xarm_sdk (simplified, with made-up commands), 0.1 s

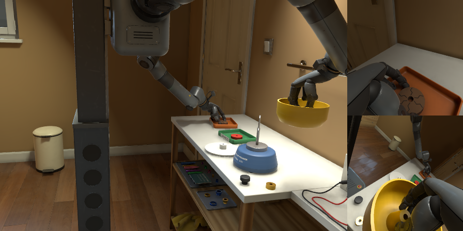R 521 -263 1031, 1 0 -100, -20 98 0, 21, tips 17 26 124, 25 64 125, 6 65 125, -14 42 56. L 572 492 777, 40 -39 -83, -63 -77 5, 31, tips 18 -14 123, 26 -79 125, 6 -45 64, -14 -43 56. Base. Camera -82 -1092 1248, 23 94 -25, 97 -22 3
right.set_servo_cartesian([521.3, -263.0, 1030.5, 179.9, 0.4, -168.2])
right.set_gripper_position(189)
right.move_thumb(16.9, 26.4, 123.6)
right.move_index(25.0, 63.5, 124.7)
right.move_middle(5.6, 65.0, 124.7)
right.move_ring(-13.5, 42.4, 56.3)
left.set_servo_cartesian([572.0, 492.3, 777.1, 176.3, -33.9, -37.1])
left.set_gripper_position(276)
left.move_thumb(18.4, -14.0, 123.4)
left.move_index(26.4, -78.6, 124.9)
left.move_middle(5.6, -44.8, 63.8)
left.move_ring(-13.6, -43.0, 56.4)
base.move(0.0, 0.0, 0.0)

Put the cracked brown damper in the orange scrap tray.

right.set_servo_cartesian([521.8, -262.6, 1030.8, 179.9, 0.4, -168.2])
right.set_gripper_position(60)
right.move_thumb(20.2, 50.7, 115.5)
right.move_index(24.0, 50.7, 120.6)
right.move_middle(5.6, 50.2, 117.8)
right.move_ring(-13.3, 42.0, 57.0)
left.set_servo_cartesian([571.9, 492.1, 774.5, 176.5, -33.7, -37.3])
left.set_gripper_position(141)
left.move_thumb(18.4, -26.0, 122.4)
left.move_index(25.4, -66.6, 123.9)
left.move_middle(5.6, -44.9, 63.8)
left.move_ring(-13.5, -43.0, 56.3)
